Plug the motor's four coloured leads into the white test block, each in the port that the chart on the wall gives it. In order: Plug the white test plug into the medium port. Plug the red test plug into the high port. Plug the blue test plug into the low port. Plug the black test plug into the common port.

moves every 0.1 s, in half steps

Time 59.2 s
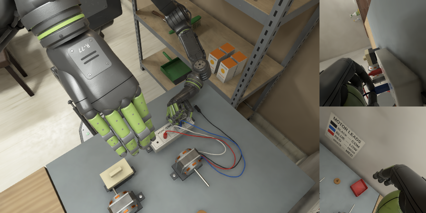C557 R482575295500600501568501427096t515488623i521606624m504606625r487607622l472604602e404570304 L516673340512538408599506516000t517463606i519446608m506455563r490457556l478458551e517648458

L498498502
L496492502
hold
L498492502t501495498i501506497
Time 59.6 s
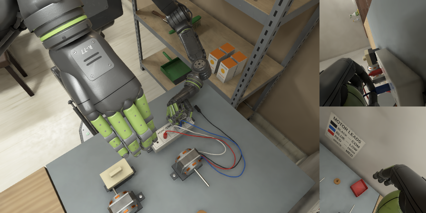C557 R483575295500600501568501427096t515488623i521606624m504606625r487607622l472604602e404570304 L516673340512539409599506516000t517463606i519447608m506455563r490457556l478458551e517648459

Lt501494497i501507496
hold
hold
L498496504t500496498i501502498m500500502r500501502l501500501
L498494508t500502500i500495499m500503505r500503504l501502505
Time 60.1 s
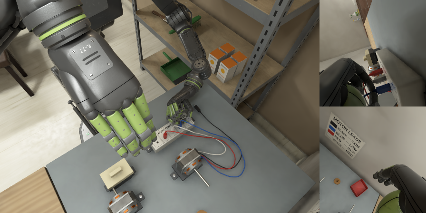C557 R483575295500600501568501427096t515488623i521606624m504606625r487607622l472604602e404570304 L516672340512538409599506516000t518463606i519447608m506455563r490458557l478458551e517648459

L498486522504500502500t500506502i499491500m500501506r500502506l501501505
L498482536510498504500t500507500i499490500m500500506l501502506
L504482538518496506500t500504500i499494501m500500506r500500503
L510484534528494508500m500500505r500500502
